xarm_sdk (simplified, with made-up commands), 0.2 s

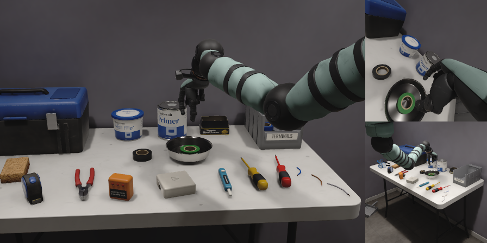R 624 372 886, 0 1 -100, 94 33 0, 34, tips 15 12 124, 23 79 125, 5 43 74, -11 40 65, -27 38 59. Base. Camera -505 385 1254, 94 1 -33, 1 -100 0
arm.set_servo_cartesian([624.4, 372.5, 885.8, 179.7, -0.3, 109.4])
arm.set_gripper_position(299)
arm.move_thumb(15.0, 12.3, 124.0)
arm.move_index(23.4, 78.8, 125.4)
arm.move_middle(5.0, 43.2, 73.6)
arm.move_ring(-11.3, 40.1, 65.4)
arm.move_little(-27.1, 37.8, 59.1)
base.move(0.0, 0.0, 0.0)

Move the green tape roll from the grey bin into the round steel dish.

arm.set_servo_cartesian([624.0, 371.8, 888.2, 179.9, -0.1, 109.4])
arm.set_gripper_position(294)
arm.move_thumb(14.9, 12.6, 124.0)
arm.move_index(23.2, 79.5, 125.5)
arm.move_middle(5.0, 43.2, 73.7)
arm.move_ring(-11.5, 40.1, 65.0)
arm.move_little(-27.5, 38.2, 59.0)
base.move(-0.1, -0.2, 0.0)
